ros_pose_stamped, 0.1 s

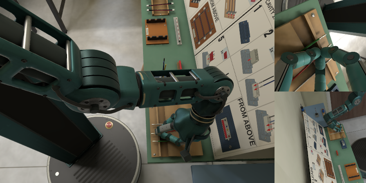R 269 237 804, -45 -37 -81, -89 20 41, 2, tips 0 -8 153, 8 5 152, -9 5 153. Base. Camera 362 77 1409, -36 30 -88, 71 70 -5
pose: {position: {x: 0.2693, y: 0.2372, z: 0.8035}, orientation: {x: 0.634, y: -0.710, z: -0.013, w: 0.308}}
gripper: {position: 0.0020}
thumb: {thumb_x: 0.0000, thumb_y: -0.0080, thumb_z: 0.1528}
index: {index_x: 0.0080, index_y: 0.0046, index_z: 0.1522}
middle: {middle_x: -0.0092, middle_y: 0.0053, middle_z: 0.1533}
base: {forward: 0.0000, left: 0.0000, turn_left: 0.000}

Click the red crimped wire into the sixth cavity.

pose: {position: {x: 0.2683, y: 0.2371, z: 0.8055}, orientation: {x: 0.634, y: -0.709, z: -0.013, w: 0.309}}
gripper: {position: 0.0000}
thumb: {thumb_x: 0.0000, thumb_y: -0.0053, thumb_z: 0.1514}
index: {index_x: 0.0058, index_y: 0.0031, index_z: 0.1510}
middle: {middle_x: -0.0052, middle_y: 0.0033, middle_z: 0.1514}
